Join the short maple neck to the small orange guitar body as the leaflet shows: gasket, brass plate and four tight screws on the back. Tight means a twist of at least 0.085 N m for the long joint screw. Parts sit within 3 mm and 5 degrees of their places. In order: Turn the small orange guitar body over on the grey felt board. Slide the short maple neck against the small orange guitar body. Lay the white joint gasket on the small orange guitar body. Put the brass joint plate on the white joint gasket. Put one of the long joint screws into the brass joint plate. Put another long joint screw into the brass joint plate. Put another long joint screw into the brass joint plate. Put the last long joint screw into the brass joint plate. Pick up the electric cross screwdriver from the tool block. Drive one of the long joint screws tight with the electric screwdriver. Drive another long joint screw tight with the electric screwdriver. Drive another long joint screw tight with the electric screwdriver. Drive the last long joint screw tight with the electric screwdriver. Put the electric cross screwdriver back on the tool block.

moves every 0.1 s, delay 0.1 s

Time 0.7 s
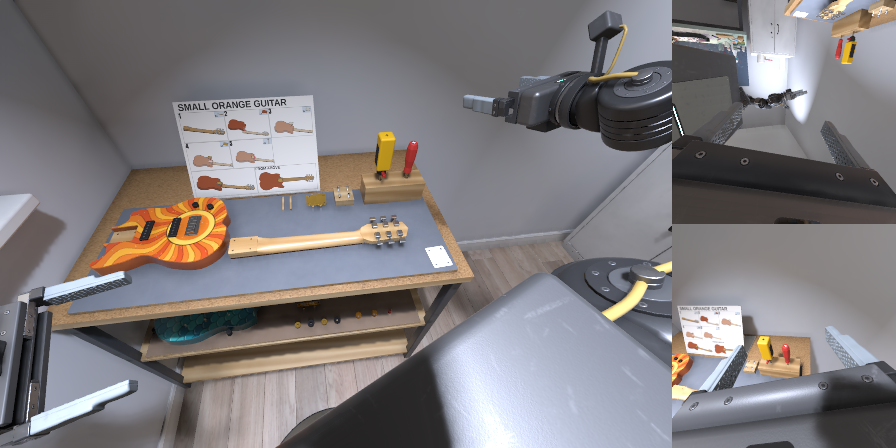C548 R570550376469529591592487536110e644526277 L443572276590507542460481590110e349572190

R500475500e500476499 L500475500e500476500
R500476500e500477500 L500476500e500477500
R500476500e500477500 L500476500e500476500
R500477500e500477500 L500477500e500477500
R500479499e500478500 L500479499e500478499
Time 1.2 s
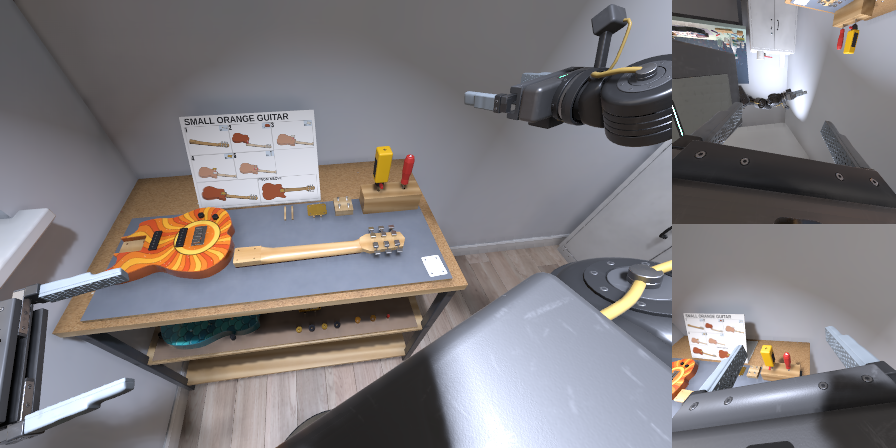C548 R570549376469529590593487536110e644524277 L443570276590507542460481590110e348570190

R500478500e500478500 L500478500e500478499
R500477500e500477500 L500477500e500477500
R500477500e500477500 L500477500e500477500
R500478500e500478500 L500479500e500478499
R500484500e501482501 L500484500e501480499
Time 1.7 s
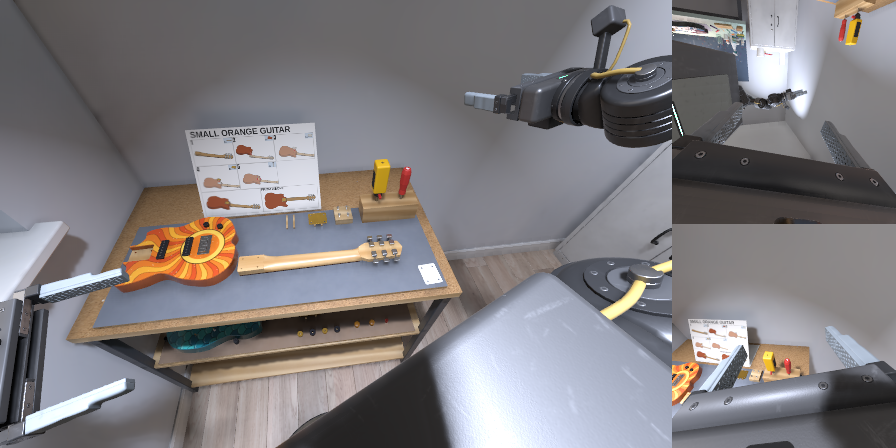C548 R570549376469529590593487536110e644524277 L443571276590507542460481590110e348570190

R499491500 L500491500e500487498
hold
hold
R501499500
hold
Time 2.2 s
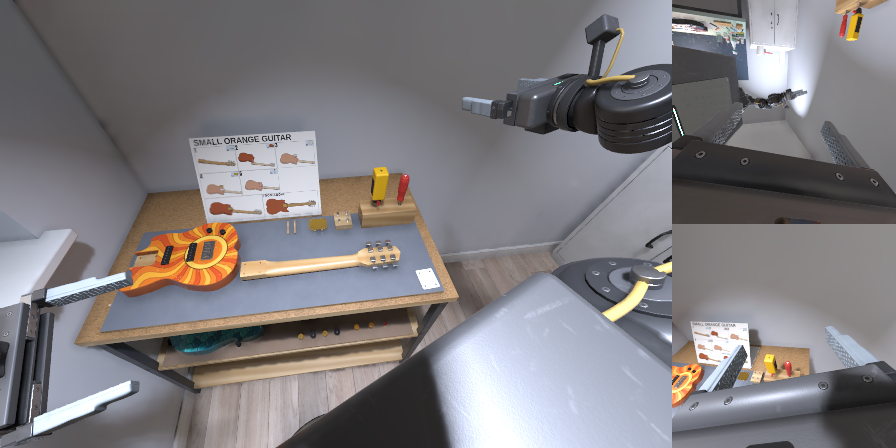C548 R570551376469529590592487536110e644526277 L443573276590507542460481590110e349572190

hold
L503500504500499497460
L506501511500499493460
L512503522500498487460
L518505532501497481460
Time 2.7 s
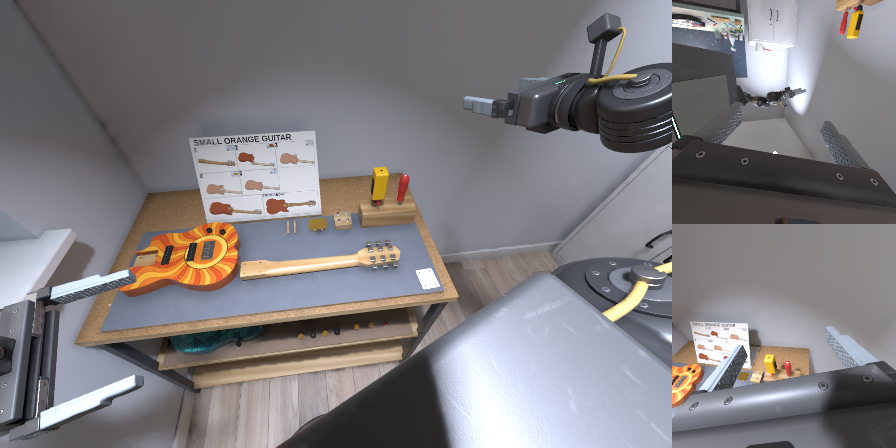C548 R570551376469529591593487536110e644526277 L444573278590503543458483589103e349574192

L525507544501495474460
L529509552500494469464
L530510555498493467500
L530512555495494467500
L527513551489496470500
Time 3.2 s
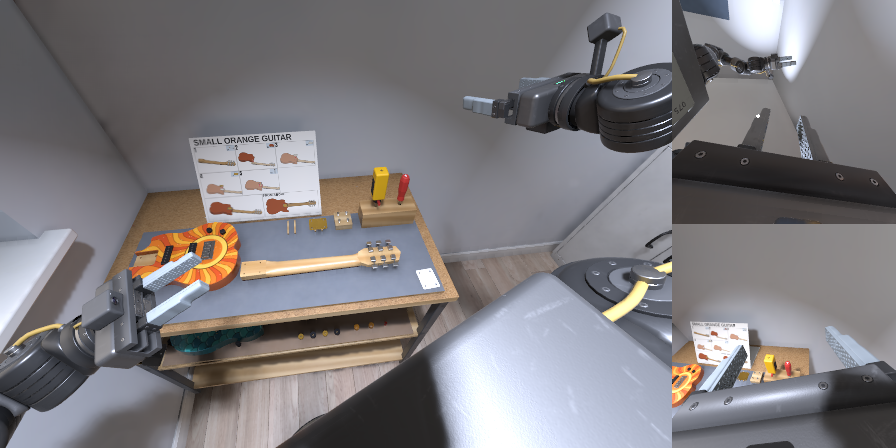C548 R570551376469529590593487536110e645526277 L455576299580466549449503586038e364605211

L523515546482498473500
L518516540475501477500
L515518536470505479500e529517517
L513518533467508480500e519508517
L513519531465509481500
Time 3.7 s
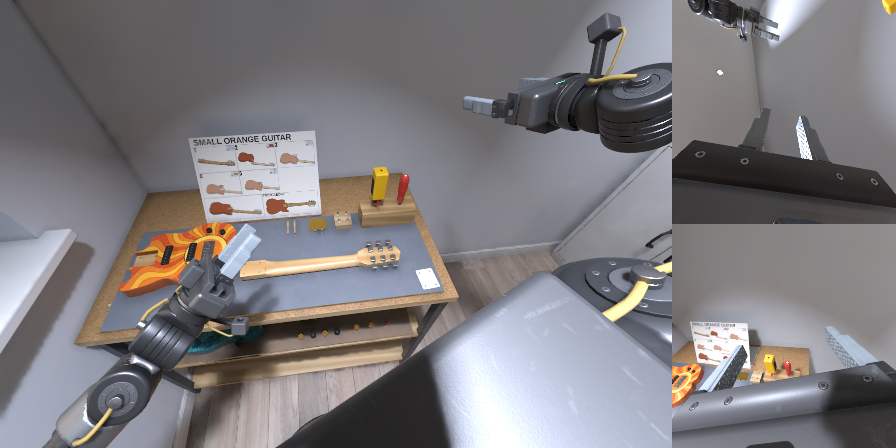C548 R570551376469529591593487536110e644526277 L466585323561454565462555574038e388625226

L513519531464508482500
L512519530465506483500
L509519530466502485500
L504517530468496488500
L498514531470487491500
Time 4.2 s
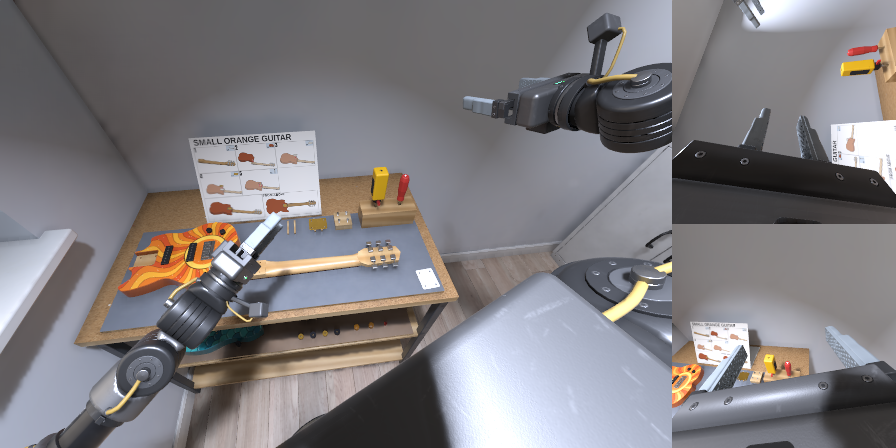C548 R570551376469529590593487536110e644526277 L472594338557479579490594532038e395626236

L493513531471480495500
L489512530472475499500
L485510529473471502500e540499534
L482510528473469503500e544492542
L483512526472469503500e533472557
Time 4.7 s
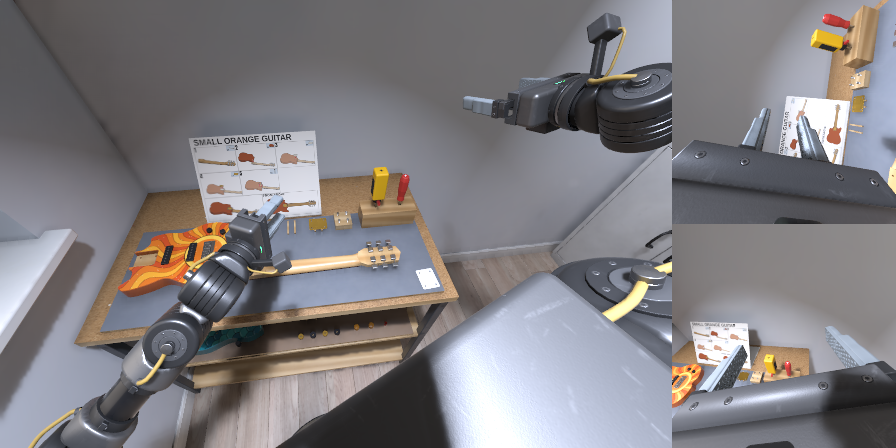C548 R570551376469529591593487536110e644526277 L467600353522518596495598483038e411625251

L485513524472470503500e517447570
L485512522474471503500
L484508519477474503500
L487505515481478503500
L492503508486485502500
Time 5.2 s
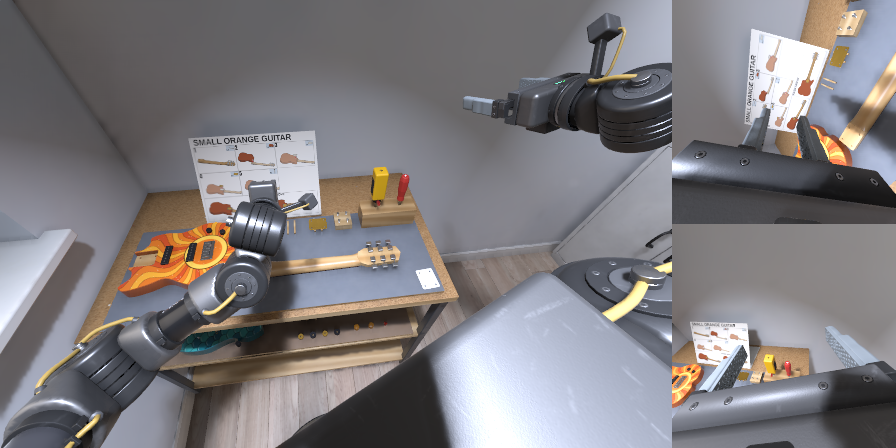C548 R570551376469529590593487536110e644526277 L460605363482554582508584447038e417605274

L495502504492491501500
L497501502496496500500
hold
hold
hold
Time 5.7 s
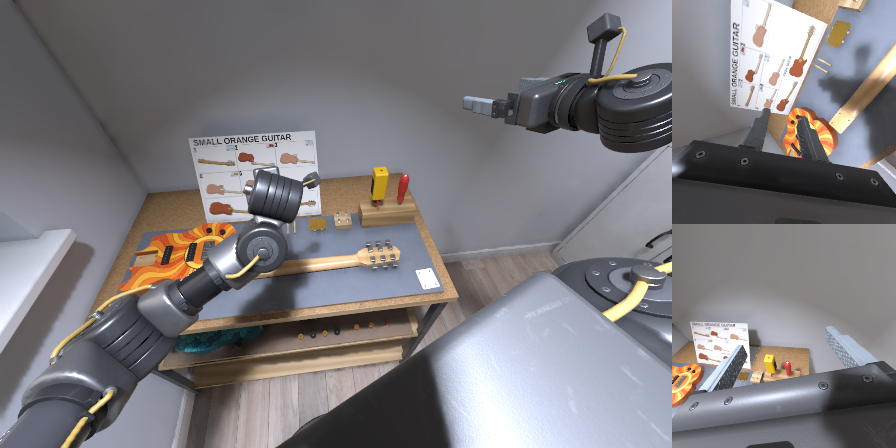C548 R570551376469529590593487536110e644526277 L458606365469564570515576437038e423598281

hold
B500500502
B500500508
B500500518
B500500529
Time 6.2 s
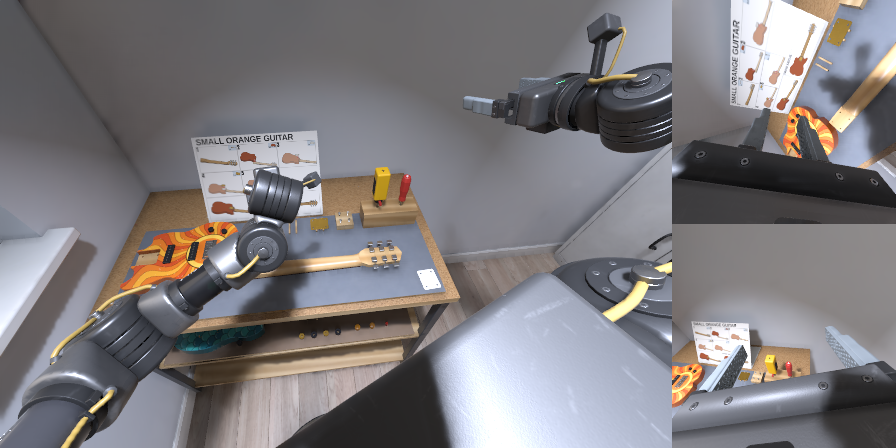C548 R570551376469529590593487536110e644526277 L458606365469564570515576437038e423599281

R497499501 L498500500 B500500539
B500500547
R497500500 L498500499 B500500555
L498500499500499500500 B500500562
B500500568
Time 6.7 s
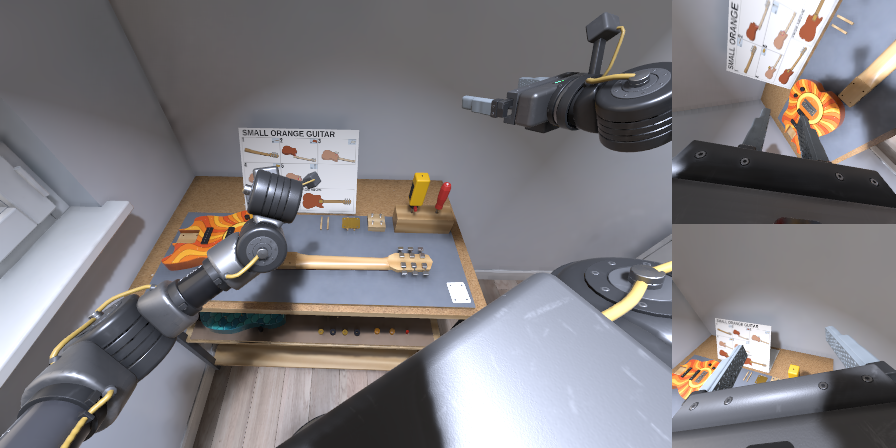C548 R570551376469529590592487536110e645526274 L457606365469564570515576437038e424598282

R499499500 B500500573
B500500579
B500500582
B500500584
R499500499 L499500499 B500500584
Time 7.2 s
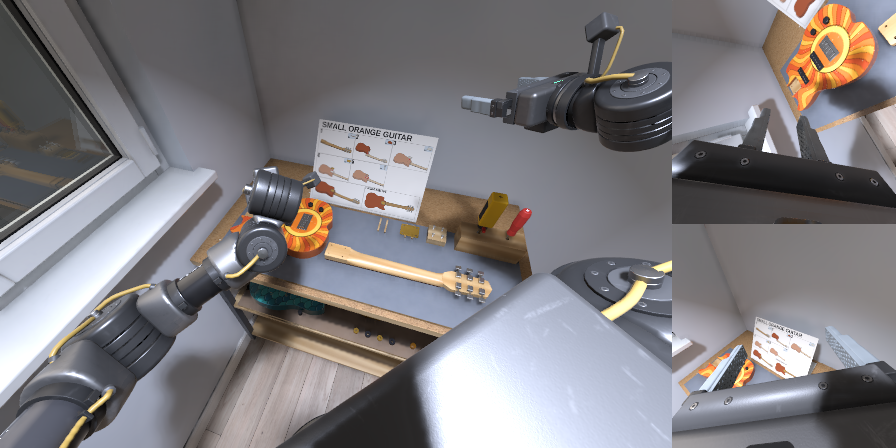C548 R569551376469529590592487536110e644526278 L457606365469564570516576437038e423598281

B500500583
B500500583
B500500579
B500500575
B500500571
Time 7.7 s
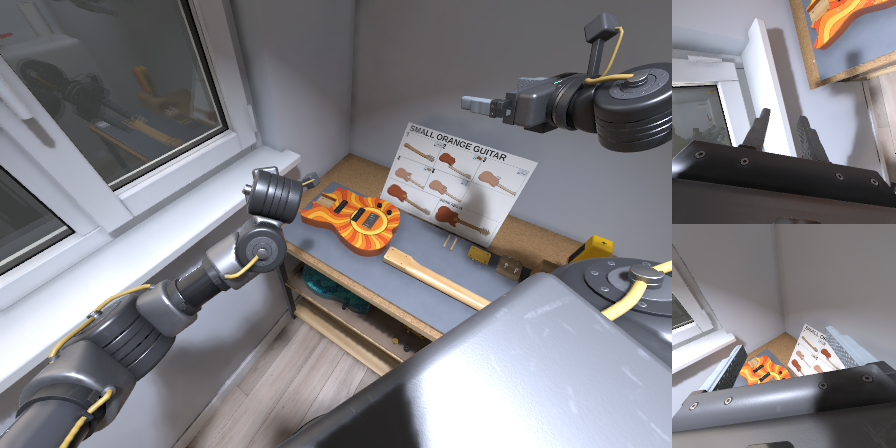C548 R569551376469529590593487536110e646526274 L457606365469564570516576437038e425598283

B500500564
B500500557
R501499499 L501499500 B500500549
B500500542
B500500532
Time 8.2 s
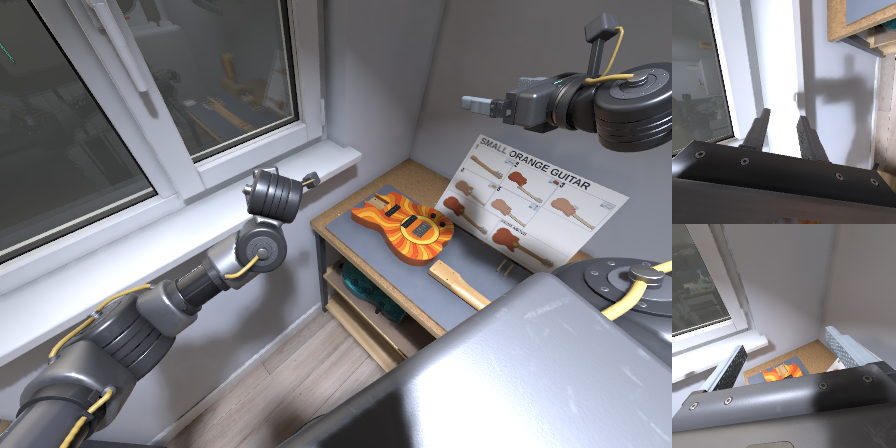C548 R570551376469529590593487536110e644526278 L457606365469564570516576437038e423598281

R501500499 B500500522
R502500499 L501499500 B500500513
L502499500500501500500 B501500502
B505500490
B512500476
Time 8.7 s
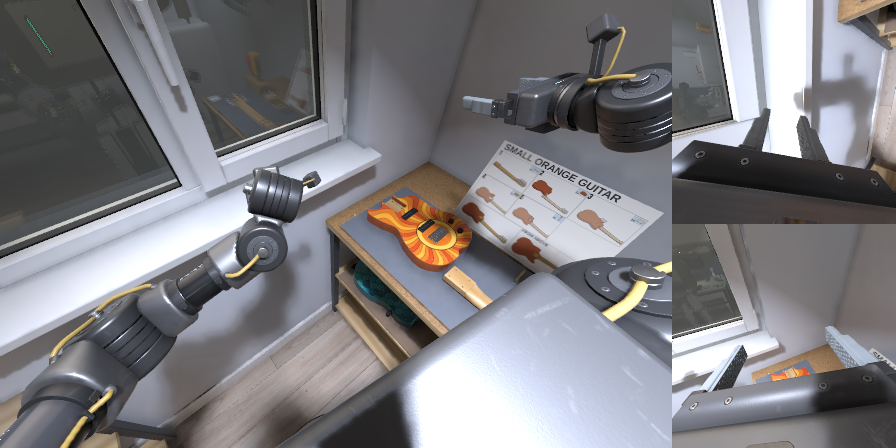C548 R570551376469529591593487536110e644526278 L458606366469564570515576437038e423599281

R501500501 L501501501 B519499463
R501501502 B524499452
B529499443
L501500501 B534498436
B537498427
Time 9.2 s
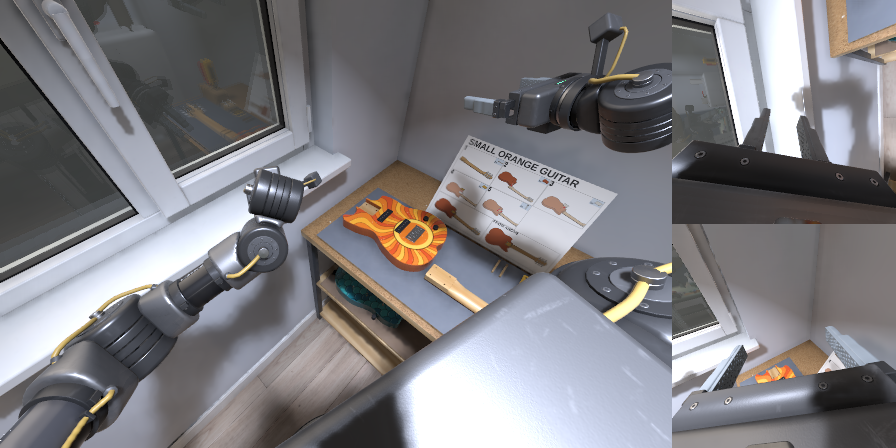C548 R570551376469529591593487536110e644526277 L458606366469564570515576437038e424598281

R501500500 B539497423
B541497421
L501500500 B542497421
B541497424
B538497427
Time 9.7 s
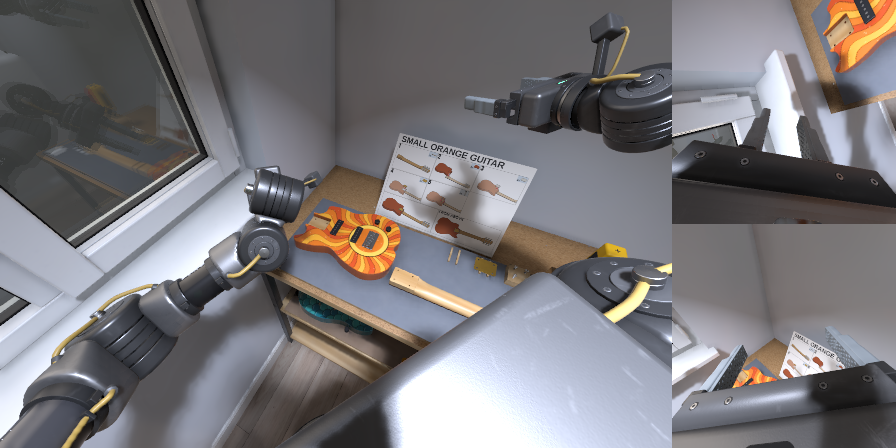C548 R571551376469529590593487536110e645526276 L458606366469564570515576437038e424598281

B535498432
B530498442
L500499498 B525499452
R499499498 B520499462
R498499499 B514499474
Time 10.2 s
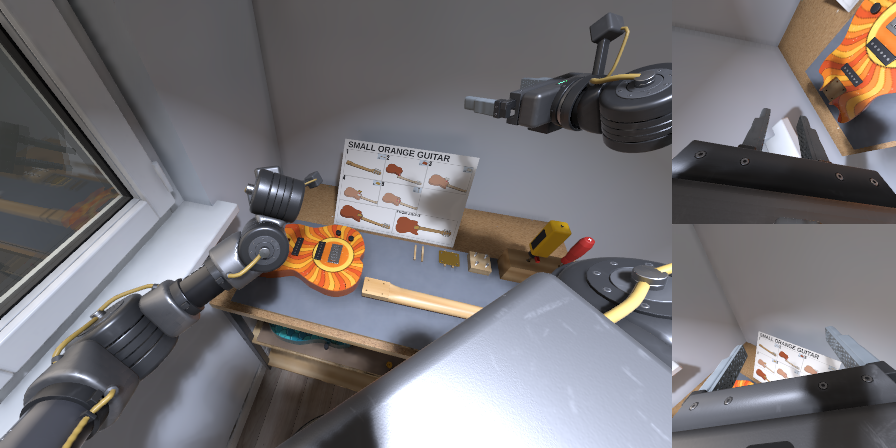C548 R571551376469529590593487536110e644526277 L458606365469564570515576437038e423598279

L498499499 B507499486
R498499499 L498499498 B502500491
R499499498 B499500482
R501499498 L501499498 B499500464
B500500448
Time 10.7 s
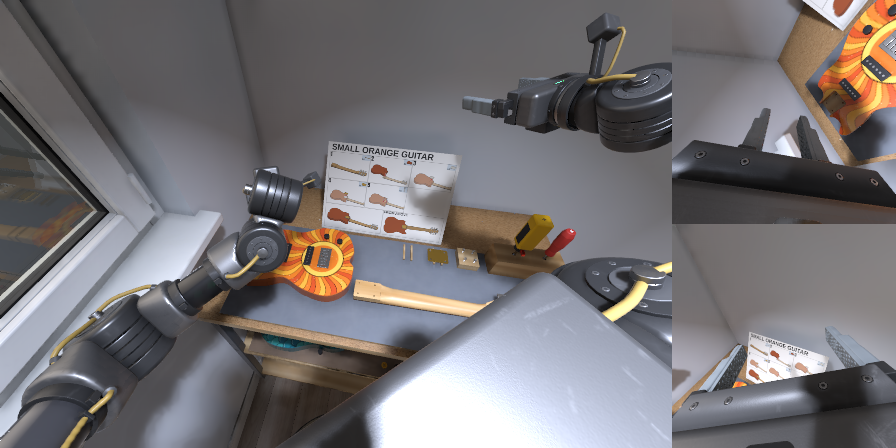C548 R570551376469529590592487536110e644526279 L458606365469564570516576437038e423598280

R504500499 L504500501 B500500437
L503500501 B500500431
R501500499 B500500429
R500499498 B500500434
B500500442
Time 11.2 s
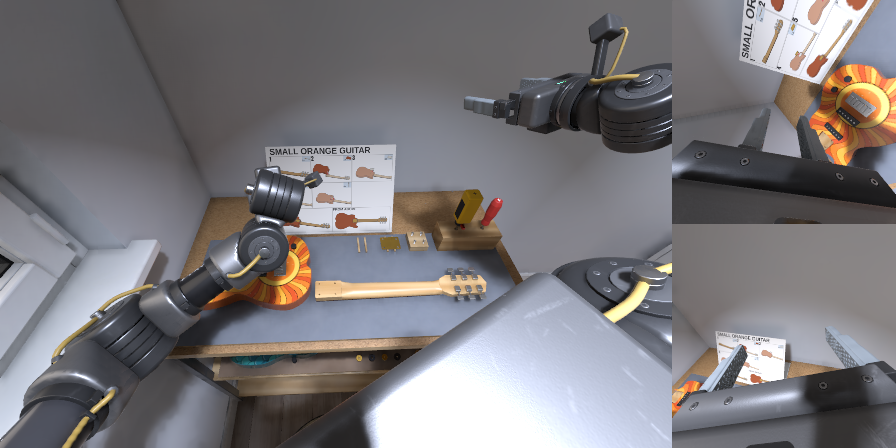C548 R571551376469529591593487536110e644526276 L458606366469564570515576437038e424598281

B500500455
R498500501 L498500500 B500500471
R497500501
R496500501 L496500500
hold
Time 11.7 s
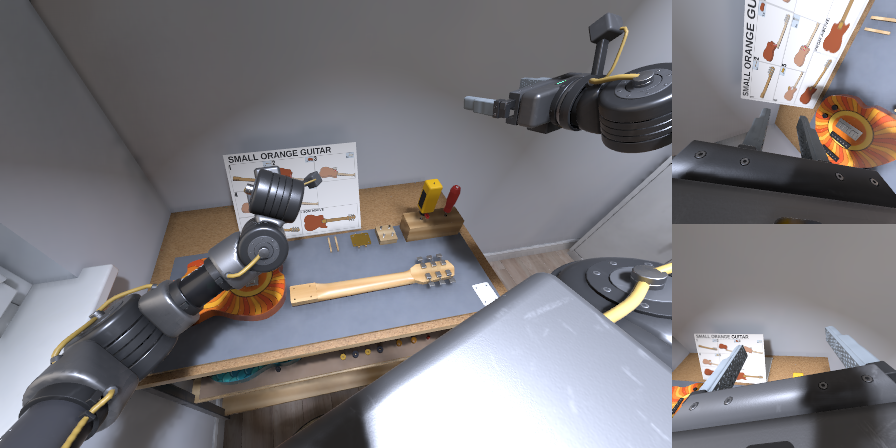C548 R570551376469529590592488536110e644526276 L458606365469564570515576437038e423598281

R498499500
L501500499
hold
hold
hold
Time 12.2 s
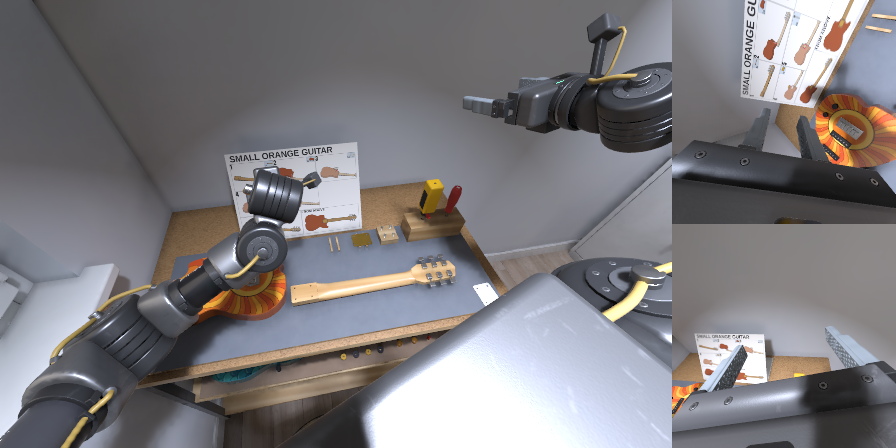C548 R570551376469529590593487536110e644526277 L458606365469564570515576437038e423599281

hold
hold
Le498504497
hold
Le498508495
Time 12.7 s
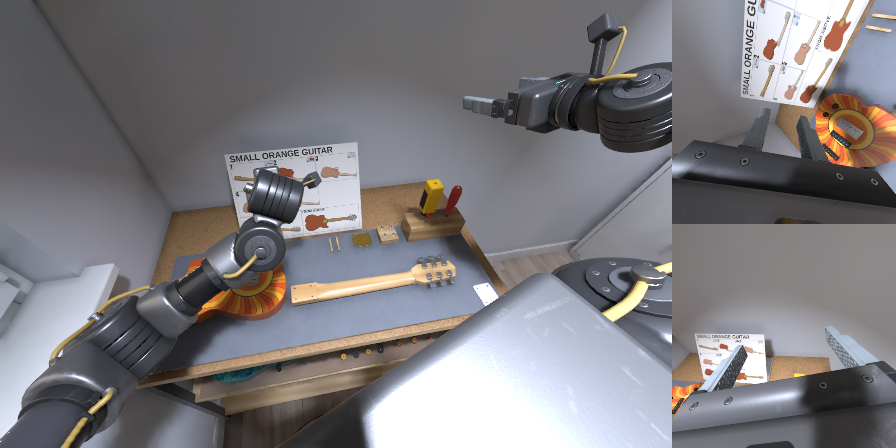C548 R570551376469529590593487536110e644526277 L458606365469564570515576437038e423599280

hold
Le500507495
hold
L498504501499501501500
L495509503497503502500
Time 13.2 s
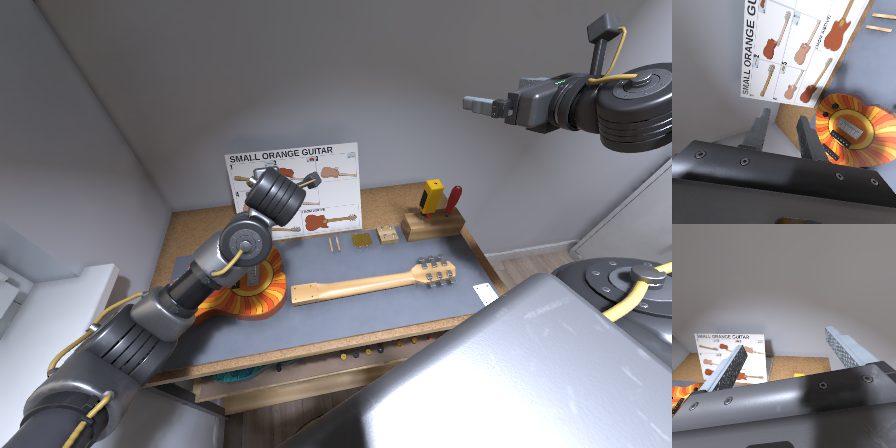C548 R570551376469529590593487536110e644526277 L458606365469564570515576437038e423602278

L489519507494506504500
L482528510491509506500
L476540514488512509500
L470549517485515511500
L468554516483519512500e503509494
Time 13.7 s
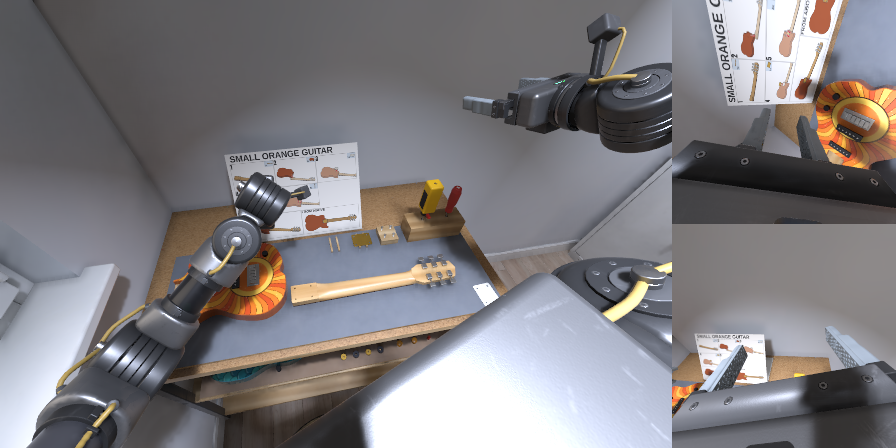C548 R570551376469529590593487536110e644526277 L448622371472572563495565424038e426609274

L467554512482522510500
L467552504481525507500
L467551497481528504500
L469547489482532502500
L472543481482534501500
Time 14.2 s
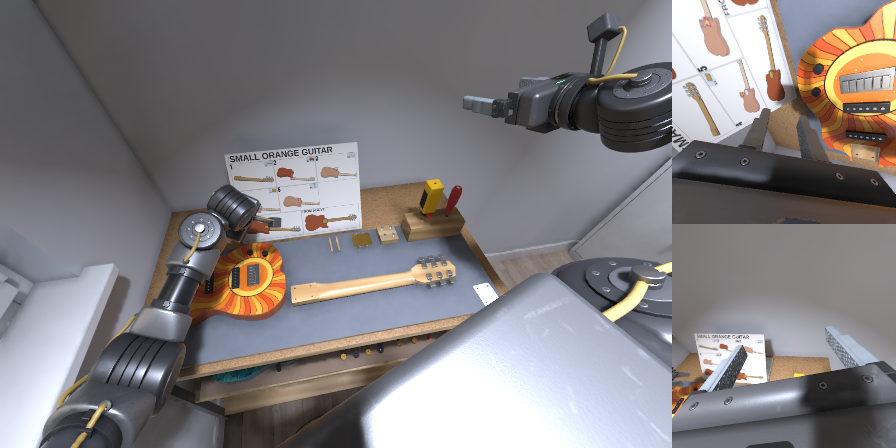C548 R570551376469529590593487536110e644526277 L434645373485586549458539418038e426610273

L477533471484535502500
L482524463487535505500
L489515454491534509500
L493508449494533512500e510526477
L496506453494529511500e521524481
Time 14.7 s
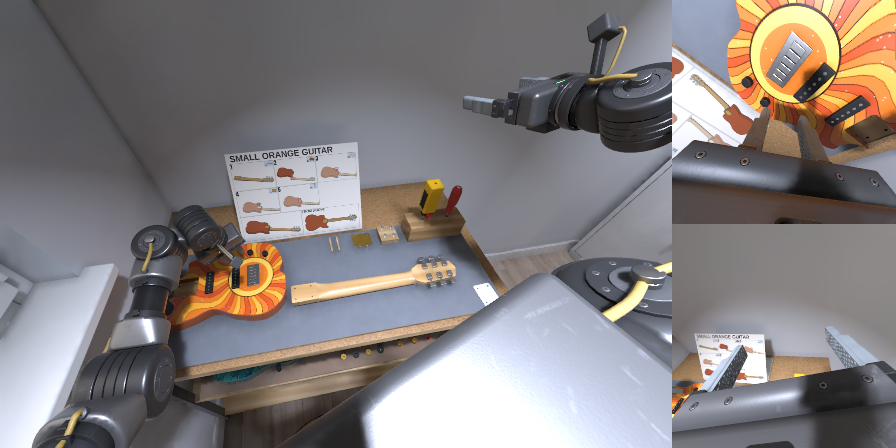C548 R570551376469529590592487536110e644526277 L425659354500595532412515454038e424616267

L498508463491523509500e525514490
L499511477488516506500e518501503
L500513489486510503500
L499511498488505501500
L499508501491502500500
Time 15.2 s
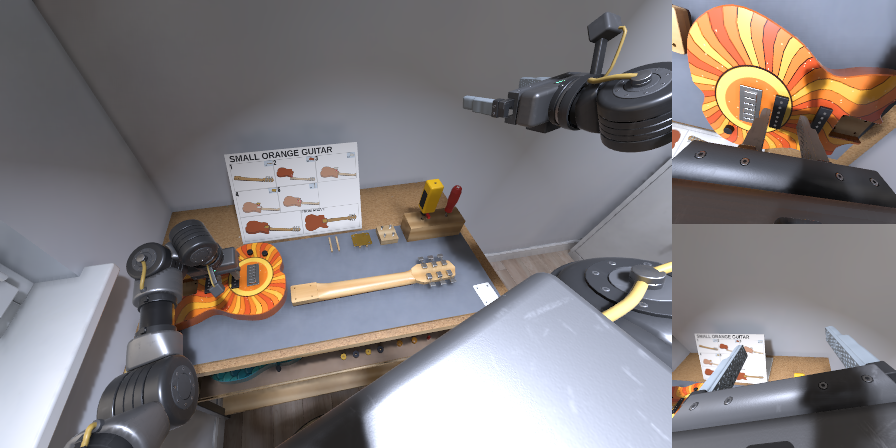C548 R570551376469529590593487536110e644526277 L424664343499599515402502478038e429617267

L499504501495500500500
hold
hold
hold
L500500500
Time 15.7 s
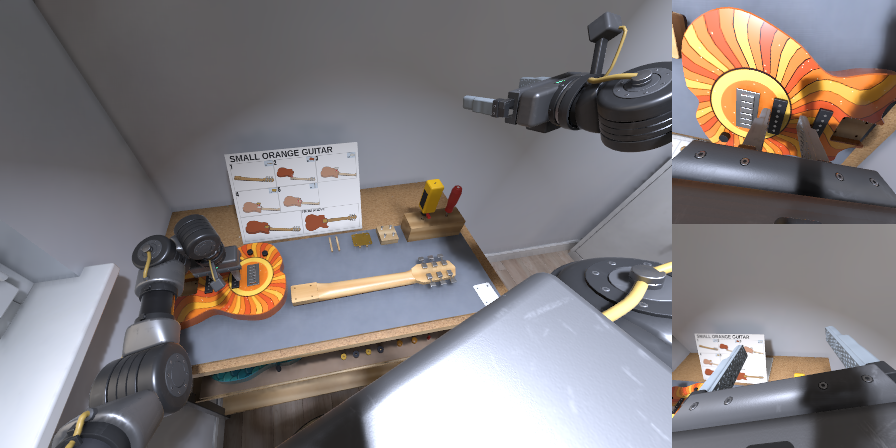C548 R570551376469529590593487536110e644526277 L424665344499599510402501478038e427614270

L500502500499500500500
L502504499497500500500
L504508498494500499500
L506513497493500499500
L506515497493500499500
L503513498
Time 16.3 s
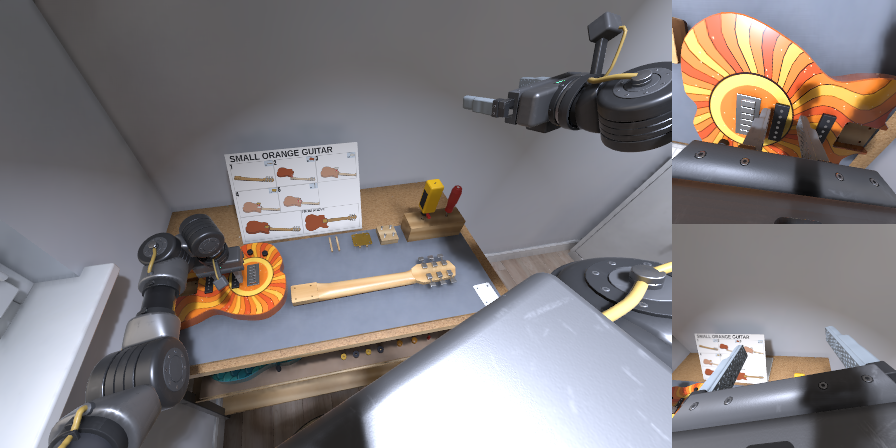C548 R570551376469529590593487536110e644526277 L426668343500600504402501478038e427612272

L501510499498500500500
L499507499
L500504500
L500502500
hold
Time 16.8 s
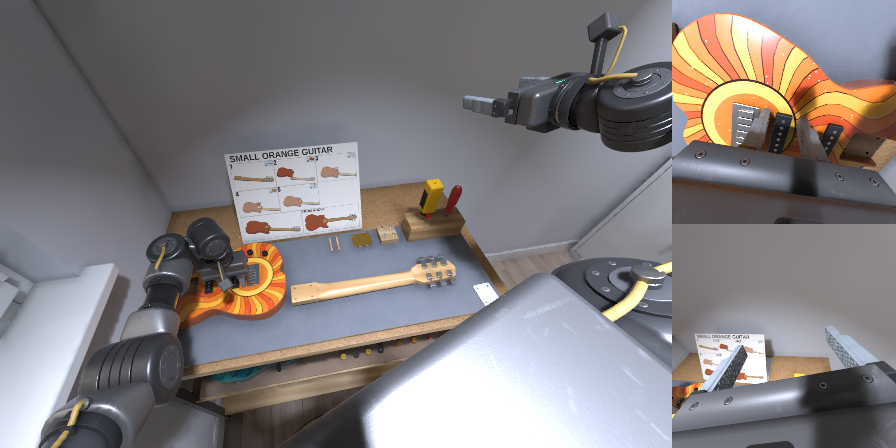C548 R570551376469529591593487536110e644526277 L426672343500600500402500478038e425610273

hold
R500500500500500500465 L500501500500500500462
hold
R499500500
hold
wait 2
